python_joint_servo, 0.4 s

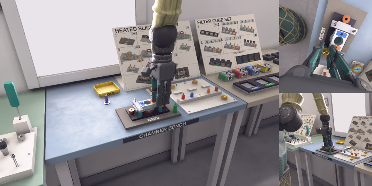R joints 143 -1 -11 130 33 -15 87, 547 -300 68, 0 0 -100, 80 -61 0, 20. Torso joints 603. Base. Camera 298 285 440, 44 -76 -48, -87 -49 -2
arm.servo_j([2.488, -0.021, -0.197, 2.277, 0.574, -0.259, 1.519])
arm.gripper.move(0.020)
torso.move(0.603)
base.move(0.000, 0.000, 0.000)

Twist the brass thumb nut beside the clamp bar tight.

arm.servo_j([2.480, -0.072, -0.224, 2.273, 0.732, -0.295, 1.706])
arm.gripper.move(0.035)
